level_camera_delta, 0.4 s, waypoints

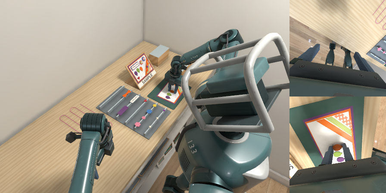R 193 904 946, 0 100 -2, 85 0 -53, 30. L -132 691 363, 0 100 0, 29 0 96, 110. Base. Camera 920, 2 71 70, 100 -2 0

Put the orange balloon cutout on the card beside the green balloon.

R500504500500499500515 L500500500 B500500500
